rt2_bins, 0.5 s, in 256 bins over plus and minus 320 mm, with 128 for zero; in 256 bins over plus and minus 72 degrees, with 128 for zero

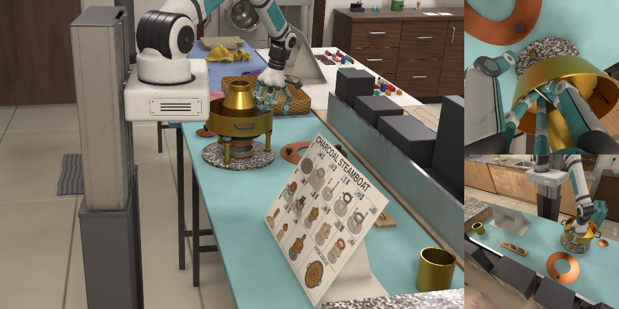R 379 535 183, -21 -1 -98, -97 -9 21, 57, tips 0 -75 147, 11 -3 146, 10 14 150, -11 14 150, -11 -3 147. Base. Camera 136 -1436 847, 6 92 -39, 100 -6 2

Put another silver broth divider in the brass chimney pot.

0 128 128 128 128 128 128 145 128 126 128 129 127 128 129 130 128 128 129 128 127 128 128 128 128 128
